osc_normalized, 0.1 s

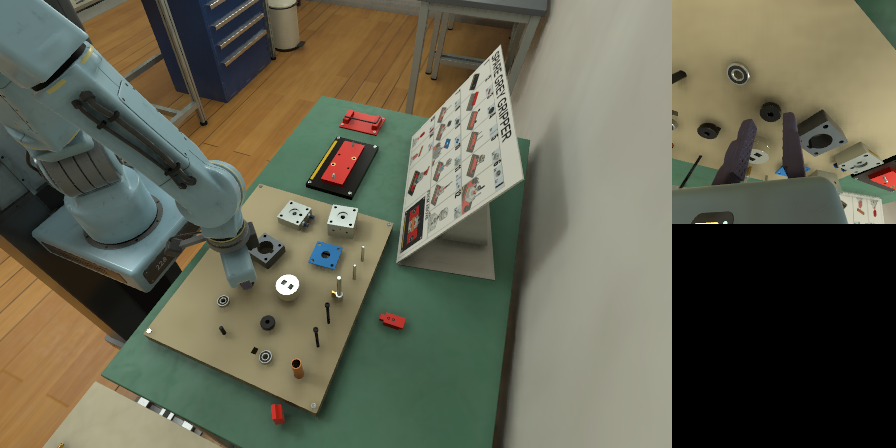R 401 -35 38, 0 0 -100, -71 70 0, 32. Base. Camera 712 -303 602, -26 58 -77, 92 38 -2

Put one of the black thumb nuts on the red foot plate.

[0.010, -0.002, -0.041, 0.000, 0.000, 0.000, 0.10, 0.000, 0.000, 0.000]
